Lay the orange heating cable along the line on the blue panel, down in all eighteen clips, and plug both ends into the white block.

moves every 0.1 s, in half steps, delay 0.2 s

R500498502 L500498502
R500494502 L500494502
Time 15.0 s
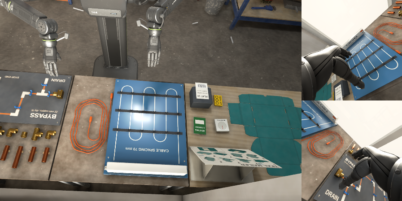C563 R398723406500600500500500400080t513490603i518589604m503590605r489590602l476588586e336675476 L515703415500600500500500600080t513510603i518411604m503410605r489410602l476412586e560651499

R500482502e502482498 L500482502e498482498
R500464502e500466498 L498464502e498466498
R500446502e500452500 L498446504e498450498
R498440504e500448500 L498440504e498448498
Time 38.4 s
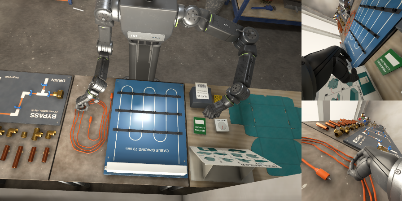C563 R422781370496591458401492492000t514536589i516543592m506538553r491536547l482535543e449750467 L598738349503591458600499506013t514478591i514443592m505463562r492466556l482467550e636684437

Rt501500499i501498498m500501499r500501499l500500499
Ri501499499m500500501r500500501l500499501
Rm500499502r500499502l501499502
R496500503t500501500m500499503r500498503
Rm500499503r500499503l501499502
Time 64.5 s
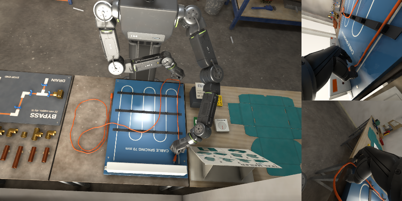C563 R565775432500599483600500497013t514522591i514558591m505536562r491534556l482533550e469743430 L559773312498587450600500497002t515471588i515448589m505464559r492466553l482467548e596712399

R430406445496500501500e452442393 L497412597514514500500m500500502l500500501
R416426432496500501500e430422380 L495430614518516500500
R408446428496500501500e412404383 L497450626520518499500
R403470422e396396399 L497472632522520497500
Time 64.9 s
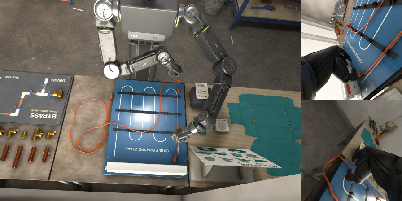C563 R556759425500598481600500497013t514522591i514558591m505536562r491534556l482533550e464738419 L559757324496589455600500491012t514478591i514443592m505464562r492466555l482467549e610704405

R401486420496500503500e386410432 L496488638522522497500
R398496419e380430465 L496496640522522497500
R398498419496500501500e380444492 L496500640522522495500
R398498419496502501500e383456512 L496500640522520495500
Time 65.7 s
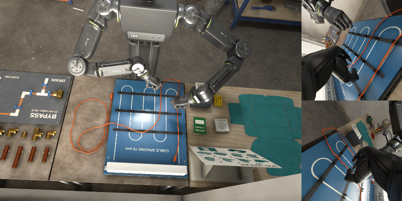C563 R522753396500597477600500498013t514522591i514558591m505536562r491534556l482533550e427714402 L558753372493597478595500468012t514478591i514443592m505464563r492466555l482467550e629694424

R425484439496502501500 L498474603515516494500
R441482453 L499478583512514496500
R457484467498500500500 L498482561510510497500
R475490481 L499490536
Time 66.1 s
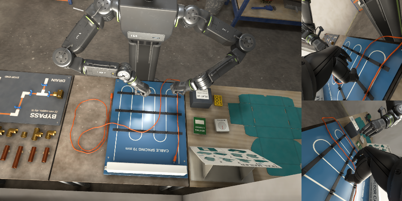C563 R507751384500597475600500497013t514522591i514558591m505536562r491534556l482533550e412705406 L557749392495599488591499458012t514478591i514443592m505464563r492466555l482467550e633689431

hold
hold
hold
hold
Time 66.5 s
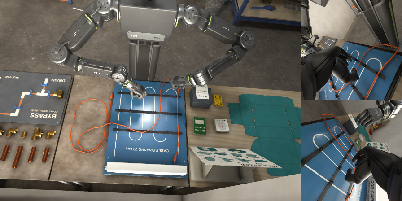C563 R503750380500597474600500497013t514522591i514558591m505536562r491534556l482533550e408701408 L557747398496600492589500455012t514478591i514443592m505464563r492466555l482467550e635687434

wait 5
R519510493496504501500
R542522480492508501500
R570536464486514502500
R591544454482518502500
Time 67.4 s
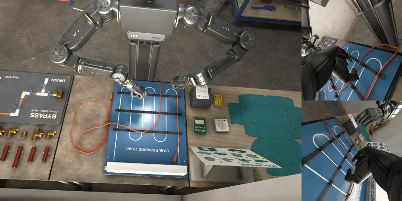C563 R504750380499596474600500496013t514522591i514558591m505536562r491534556l482533550e409701408 L557747398496600492589500455012t514478591i514443592m505464563r492466555l482467550e635687434

R604548446478520503500
R610550445476522503500
R606548448476522503500
R593546453480520503500
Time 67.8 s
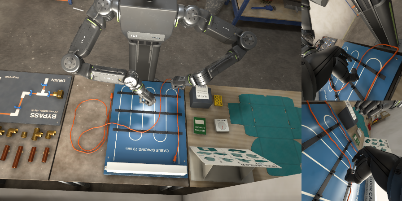C563 R518757372495594466599501487013t514522591i514558591m505536563r491534556l482533550e424711402 L557747398496600492589500455012t514478591i514443592m505464563r492466555l482467550e635687434

R563552469486514500500e579534502
R532560486
R510556497496502499500
R500548500 L496498503
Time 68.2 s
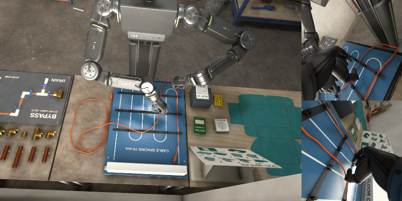C563 R534766363488589457597501475013t514522591i514558591m505536563r491534556l482533550e443719400 L558747398496600492589500455012t514478591i514443592m505464563r492466555l482467550e635687434

R498538502
R498530502
R498518502
hold
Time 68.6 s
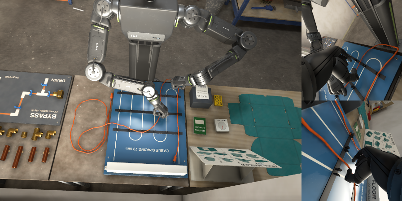C563 R535775362488589455597500475013t514522591i514558591m505536563r491534556l482533550e446723402 L557747398496600492589500455012t514478591i514443592m505464563r492466555l482467550e635687434

R498502502
hold
hold
Rt500503500i500498500
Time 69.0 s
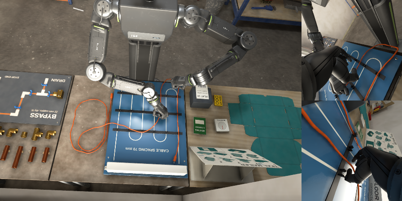C563 R535778362488589455597500475013t514522591i514558591m505536563r491534556l482533550e446724403 L557747398496600492589500455012t514478591i514443592m505464563r492466555l482467550e635687434

Rt501505500i501495500
hold
Ri500495500
Ri500495500
hold
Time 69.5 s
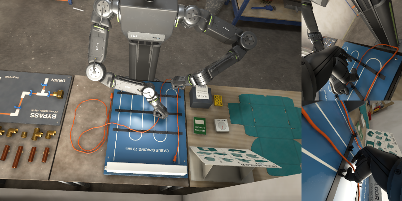C563 R535778362488589455597500475007t515525591i515554591m505536563r491534556l482533550e446724403 L557747398496600492589500455012t514478591i514443592m505464563r492466555l482467550e635687434

Rt500502500i501495500
Ri501495500
Rt500503500i501495500
Rt499504500i500495500
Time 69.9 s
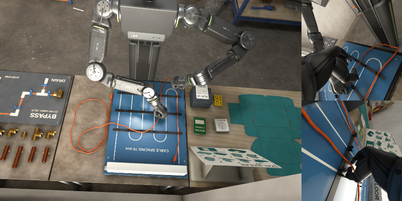C563 R535778362488589455597500475003t515527591i515549592m505536562r491534556l482533550e446724403 L557747398496600492589500455012t514478591i514443592m505464563r492466555l482467550e635687434

Rt499504500i500496500
Rt499504500i500495499
Rt500505499i501495498
Rt500506499i501494498
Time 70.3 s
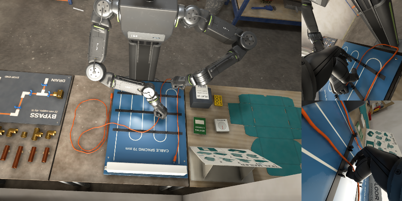C563 R535778362488589455597500475000t515530592i516544593m505536562r491534556l482533550e446724403 L557747398496600492589500455012t514478591i514443592m505464563r492466555l482467550e635687434

Rt500505497i501496497m500500499
Rt500508495i501492495m500500498r500500498l501501498
Rt501511493i502489492m500500497
Rm500500497r500500497
Ri502490494m500500497l500500498
Rm500500497r500500498l500500498
Rr500500498
Rm500500497r500500498l500500498
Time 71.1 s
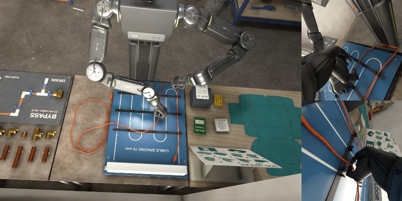C563 R535778362488589455597500475000t516531591i516544592m505536558r492534553l482533547e446724403 L557747398496600492589500455012t514478591i514443592m505464563r492466555l482467550e635687434

Rr500500498
Rm500500497r500500498l500501498
R498498500r500500498
Rm500501498r500501498l500501498
hold
Rl500501499
Rr500501499
hold
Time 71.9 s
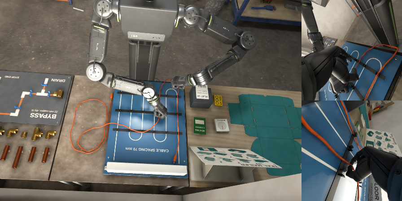C563 R535778362488589455597500475000t516531591i516544592m505537553r492535548l482535543e446724403 L557747398496600492589500455012t514478591i514443592m505464563r492466555l482467550e635687434

hold
R498478502r500501499
R500458498 L496500503
R503448477498496500500 L491506507500498500500
R510454450498492500500 L485516512498494500500
R515466419496486501500 L478524519498490500500
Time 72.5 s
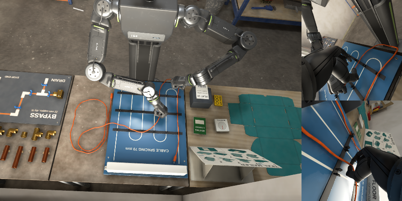C563 R536774362488589455597500475000t516531591i516544592m505537553r492536547l482535543e446723402 L557747398496600492589500455012t514478591i514443592m505464563r492466555l482467550e635687434

R521478400498482500500 L473532524496486503500
R522488390496480501500 L469534526496486503500
R523496388496480501500 L469536526496486503500
R520506394496482501500 L471532524496486501500
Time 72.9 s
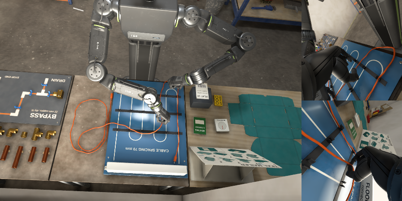C563 R539769348491588453599501483000t516531591i516544592m505537553r492536547l482535543e449716396 L554752401496599490592500461012t514478591i514443592m505464563r492466555l482467550e634689434

R518512407496484499500 L475528522496488501500
R512512426496488499500 L478522519496490501500
R509510446496492499500 L484516514
R504506469 L489508510498496500500
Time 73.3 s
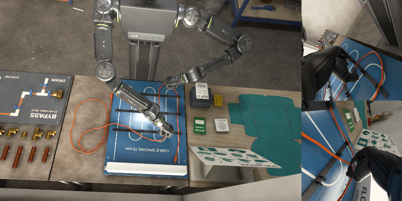C563 R543770329496587451600501494000t516531591i516544592m505537553r492536547l482535543e462708391 L549758404496599488595500469012t514478591i514443592m505464563r492466555l482467550e634692434

R501502490498498498500
R498500500
hold
hold
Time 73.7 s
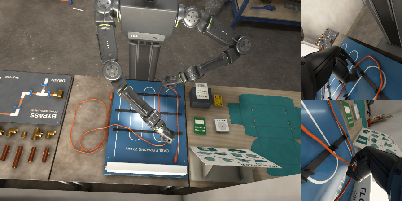C563 R544771324498586450600500497000t516531591i516544592m505537553r492536547l482535543e470707392 L548759406496599487596500471012t514478591i514443592m505464563r492466555l482467550e633694434

hold
L478512505
L459526509498504502500
L439542514498506502500
L435552515496506501500
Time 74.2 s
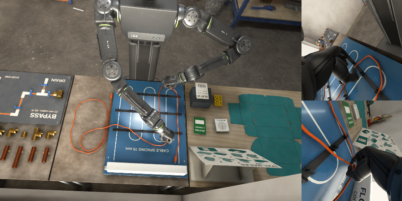C563 R544771324498586450600500497000t516531591i516544592m505537553r492536547l482535543e470707392 L547760406496599487596500471012t514478591i514443592m505464563r492466555l482467550e633694434

L453558510498504500500
L475560507
L492554503e485522492
L498542502
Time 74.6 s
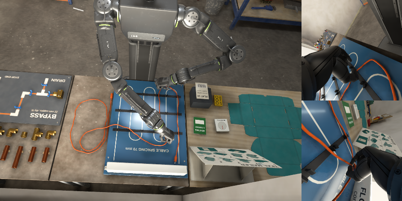C563 R544771324498586450600500497000t516531591i516544592m505537553r492536547l482535543e470707392 L537768407495599486595500468012t514478591i514443592m505464563r492466555l482467550e627705428

L498534502
L498528502
L498518502
hold
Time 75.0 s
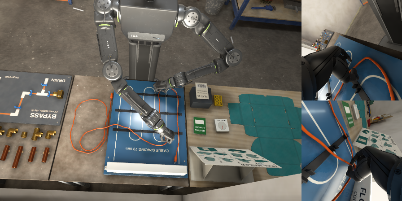C563 R544771324498586450600500497000t516531591i516544592m505537553r492536547l482535543e470707392 L536777408494599486595501468012t514478591i514443592m505464563r492466555l482467550e625708427

hold
Lt500497500i500502501
Lt500495500i500504501
hold
L500502502i500505500
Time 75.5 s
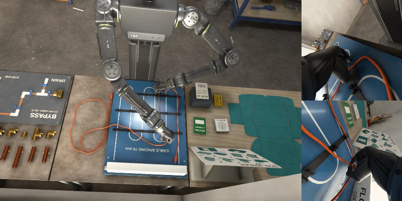C563 R544771324498586450600500497000t516531591i516544592m505537553r492536547l482535543e470707392 L536779408494599486595501468012t514478591i514443591m505464563r492466555l482467550e624709427

Li500505500
Lt500499500
Lt500498500i500504501
Li500504501
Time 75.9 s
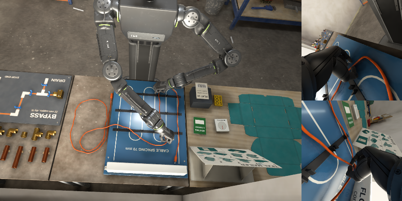C563 R544771324498586450600500497000t516531591i516544592m505537553r492536547l482535543e470707392 L536779408494599486595501468005t514473591i515448591m505464563r492466555l482467550e624709427

Lt500498500i500504501
Lt500497500i500505500
Lt500496500i500505500
Lt500496500
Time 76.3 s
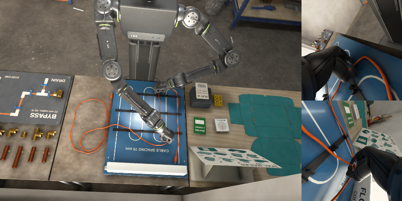C563 R544771324498586450600500497000t516531591i516544592m505537553r492536547l482535543e470707392 L536779408494599486595501468001t514472591i515452591m505464563r492466555l482467550e624709427

Lt500496500i500504500
hold
Lt501496500
Lt501498499i501502499
Lt501495497i501505497m500499498r500500499l500500499
Lt502491495i502508495m500500497r500500497l500500498
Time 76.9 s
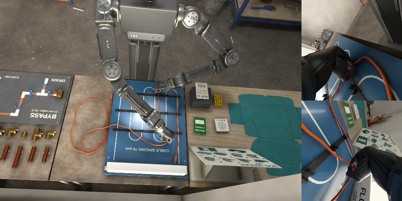C563 R544771324498586450600500497000t516531591i516544592m505537553r492536547l482535543e470707392 L536779408494599486595501468000t514469591i516456592m505464562r492466555l482467549e624709427

Li501509495l501500498
Lm500500497l501500498
Lm500500497r500500498l501499498
Lr500500498l500500498
Lm500500497r500500498l500500498
Lr500500498l500500498
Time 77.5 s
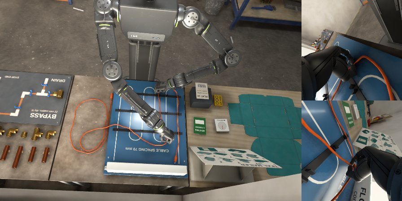C563 R544771324498586450600500497000t516531591i516544592m505537553r492536547l482535543e470707392 L536779408494599486595501468000t516469591i519456591m505464558r492466552l482467547e624709427

L500500502m500500497r500500498
L500484502r500499498l500499498
R499496504 L500464502m500500498
R502484514498500500500 L508446503498492500500t500490495m500499498r500499499
R505472524494500501500 L521444503498482500500t500493496i498506496r500499499l500499499
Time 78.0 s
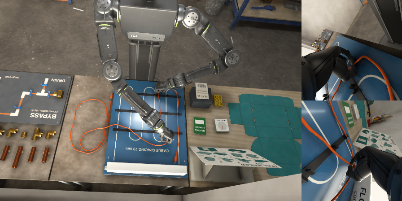C563 R544771324498586450600500497000t516531591i516544592m505537553r492536547l482535543e470707392 L536778408495599486595501468000t516469591i519456592m505464555r492466549l482466544e624709427

R507474523490500501500 L535460503498468500500t500495498i498504498
R508484515488500500500 L545480504498460500500t500494497i499505497r500499499
R503498504490500499500 L543494504498462500500t501495498i501504498m500500501
R496504497492500499500 L535498503498470500500r500499500l500501501
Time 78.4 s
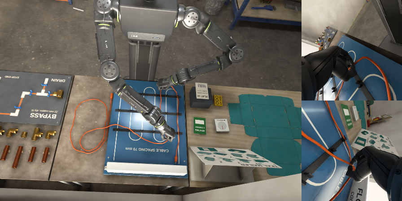C563 R545768326498585447600500497000t516531591i516544592m505537553r492536547l482535543e466706391 L540770408496599485597501477000t514469591i516456592m505463553r492465548l482465543e629703431

L518500502498482500500r499500501
R494502499 L506500501m500500501
hold
Lm500500501
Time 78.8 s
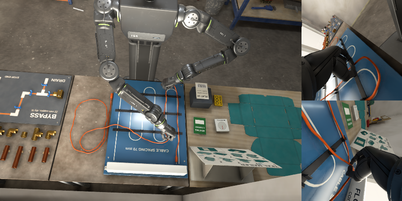C563 R545768326498582443600500497000t516531591i516544592m505537553r492536547l482535543e466707391 L546769408498599483600501496000t515469591i517456592m505463553r492464548l482465543e633698438

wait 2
Ll501500501
R497500494 L498502502
R498506482 L498506502
R497512474 L498514502
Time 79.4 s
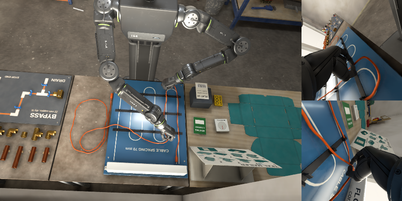C563 R545768325498582443600500497000t516531591i516544592m505537553r492536547l482535543e466707391 L547769408499599483600501497000t515469591i517456592m505463555r491465548l482466544e633698438

R497520476 L498522502
R496526484 L496528503
R497528492 L497530504t501494497i500505497
R497528496 L497530506t501493496i500506496l500500499
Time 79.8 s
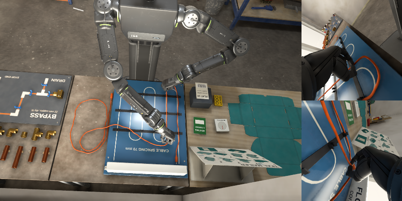C563 R545771321498582443600500497000t516531591i516544592m505537553r492536547l482535543e471707392 L547772408499598483600501497000t515469591i517456592m505463555r491465548l482466544e633699438

R496526501 L497526508i500507496m500500499r500499499
R498520500 L497522506t502492495i501508495l500499499
R500516502 L493518507t503491495
R504508501 L491512505t502490494i502509494m500500499r500500499
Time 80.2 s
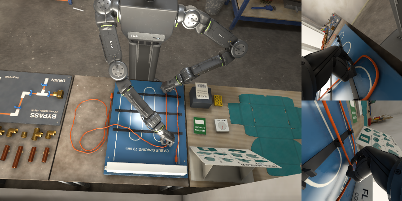C563 R545777321498582443600500497000t516531591i516544591m505537553r492536547l482535543e477709395 L546777407499598483600501497000t513469591i516456592m505463554r491464548l482466544e632702438

R508504503 L487506506
R512502502 L483506506
R512502502 L480504505
R510502503 L484504504t502489495
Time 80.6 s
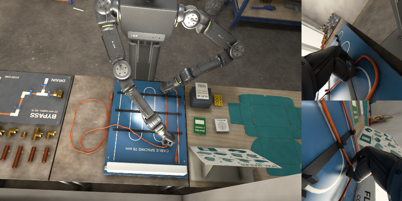C563 R547778321498582442600500497000t516531590i516544591m505537553r492536547l482535543e481710397 L545779407499598482600501497000t514469591i516457592m505463553r491464547l481465543e631703437

Rt500511496 L489504506
hold
hold
hold
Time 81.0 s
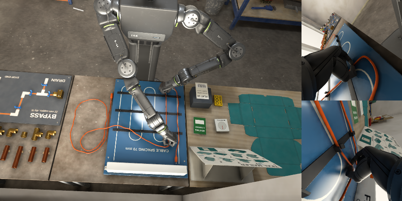C563 R549778321498582443600500497000t516530590i516543591m505537553r492536547l482535543e488709399 L544779407499598482600501497000t513470591i516457591m505463553r491464547l481465543e630705436

Rt500509497i501493497r500500501 Lt502490496i501506496
Rt499502499i500501499m500500504r500499503l500500501 Lt502498498i500498499m500500502r500501503l500500501
Rt498494501i498511501m500499508r500498507l500499504 Lt501506500i499489500m500501505r501503505l501501503
Rt498492501i498514501m500499506r500499505l501498504 Lt501508500i498486501m500501509r500501505l501502504
Rt499490502i498514502m500500503l500499503 Lt502509501i498485501
Rt499491501i498512501m500500502r500500502 Lt501508501i498488501r500500502
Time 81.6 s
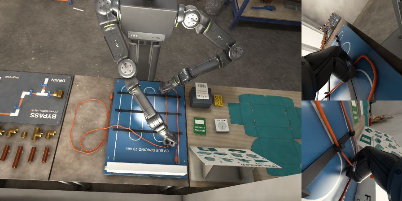C563 R549779321498582443600500497000t516530589i516545590m505537556r492535550l481535544e488709399 L543779407499599483600501497000t513471590i516455590m505463555r491465550l481465544e629706436

Rt500493501i499508501m500500503l500500501 Lt501507501i499491501r500500502l500500501
Ri499506501r500499502l501499503 Li499494501l500500501
R494494501498500500500t500501500i500498500 L498500500t500499500i500501501r500500502l500500502
R486492504t501507499i501493499m500500498r500500499l501500500 L498498500t500494499i501506499m500500498r500500499l500500501
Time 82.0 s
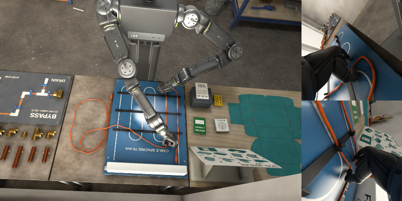C563 R549779321498582443600500497015t513520590i514560591m505536561r492534554l481534547e488709399 L543779408499599483600501497013t514479590i514441590m505464562r492466553l482467547e629706436

R481484509500498500500t501510497i502489497r500500497l500500498 L498484500t500490498i501510498m500500497r500500498l500500498
R483464512m500500497l500500498 L498462502l501500498
R480440513502500500500t500497501i499503501m500500502r500500502l500499502 L495436495500498498500m500500497r500500498
R463416513504502499500m500500502r500500502l500500501 L495418480500494498500t500506502i499495503m500500502r500500502l500500501
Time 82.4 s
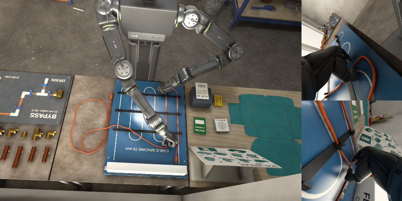C563 R547778320498581442600500497008t514524589i515555590m505536561r492534554l482533548e482710397 L543779407499599483600501497008t514475589i515445590m505464560r492466553l482467548e630705436

R437410514506506499500l500500502 L492414459498490500500i499494503r500500502l500500502
R409412516510508499500i500502501r500500501 L490418439498486500500m500500504
R389422517512510498500 L486428425498482500500r500500502
R379432516512510498500 L485436417498482500500l500500501
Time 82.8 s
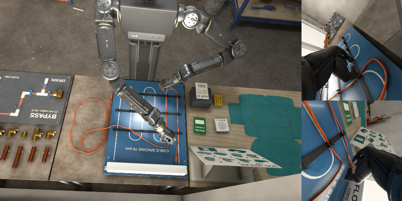C563 R542766322497582443600500496012t514522590i514557591m505536562r492534555l482533549e465704390 L543766404500598482600500500008t514475590i515445591m505464560r492466554l482467548e631701435

R375450517512510498500 L486450413496480499500
R371470517514510498500 L486470411496480499500
R367486518514510498500 L486488407496478499500e469518452
R363496518514512498500 L485498405496478501500e467520452
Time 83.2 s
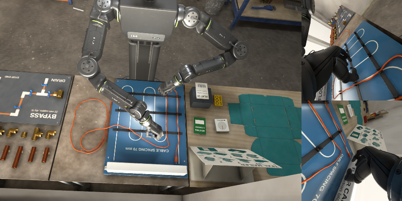C563 R522754325495586449600500490013t514521590i515557591m505536562r492533555l482533550e441698389 L541755390502598481599500511012t514478591i514443592m505464562r492466555l482467549e629700429

R361498518514512498500 L485500405496478499500
R361498518514512498500 L485500405496478499500
R363496516514512498500 L485498405494478499500
R363494516514512498500e424478548 L485496405494478499500
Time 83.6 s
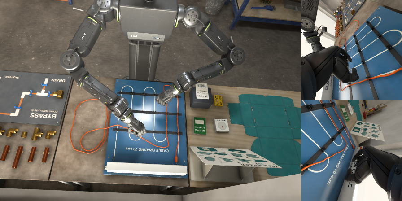C563 R499753328493590456599500483013t514521590i515557591m505536562r492533555l482533550e423695395 L538753373505598481597500524012t514478591i514443592m505464562r492466555l482467550e624703421

R365486518514510498500 L486494407496478499500
R367476518514510496500 L486488407496478499500
R369468517514510496500 L486482409496478499500
R369466517514512496500 L488474409496478499500
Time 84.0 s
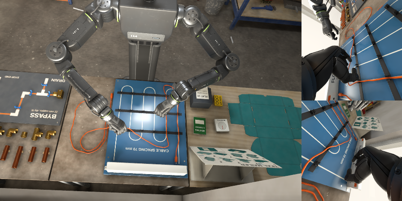C563 R475752331491593464597500477013t514521590i515557591m505536562r492533555l482533550e408692404 L536753356508598479593500536012t514478591i514443592m505464562r492466555l482467550e617706413

R379466516512510496500 L489472415496480499500
R391470514512510496500 L490474423496482499500
R413476512 L492478439496486499500
R435482511506506499500 L494484454496488499500
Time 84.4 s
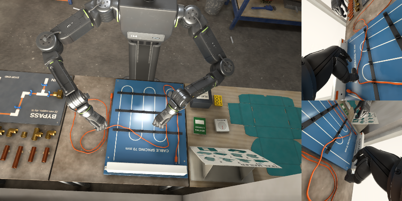C563 R452746334491596472595500470013t514521590i515557591m505536562r492533555l482533550e397689414 L534749340511597479588500548012t514478591i514443592m505464562r492466555l482467550e608707405

R459488508504504499500 L498488472
R478492505 L500494486
L501498496
hold
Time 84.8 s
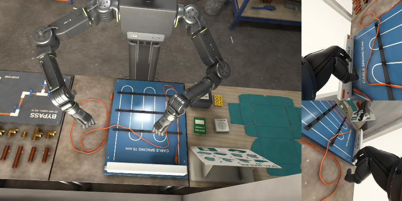C563 R439743336492597476594500467013t514521590i515557591m505536562r492533555l482533550e393687420 L532746330514597479584500555012t514478591i514443592m505464562r492466555l482467550e603706400

hold
R502498502
hold
R504498501e503496494
R504498503e503492492 L502500502
Re503492492
